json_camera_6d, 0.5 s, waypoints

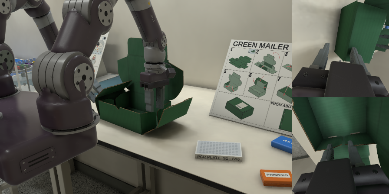R 31 33 1057, 1 96 27, 72 -19 67, 39. L -193 -7 1226, 68 74 -2, 50 -47 -73, 56. Base. Camera 448, -6 -95 -32
{"right": {"position": [0.031, 0.033, 1.057], "rotation": [-0.693, -0.186, 0.696, 0.721, -0.192, 0.666], "gripper": 0.039}, "left": {"position": [-0.193, -0.007, 1.226], "rotation": [0.543, -0.483, 0.686, 0.497, -0.474, -0.727], "gripper": 0.056}, "base": [0.000, 0.000, 0.000]}

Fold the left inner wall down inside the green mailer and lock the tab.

{"right": {"position": [0.030, 0.040, 1.059], "rotation": [-0.693, -0.186, 0.697, 0.721, -0.186, 0.668], "gripper": 0.040}, "left": {"position": [-0.156, -0.003, 1.188], "rotation": [0.620, -0.430, 0.657, 0.583, -0.308, -0.752], "gripper": 0.056}, "base": [0.000, 0.000, 0.000]}
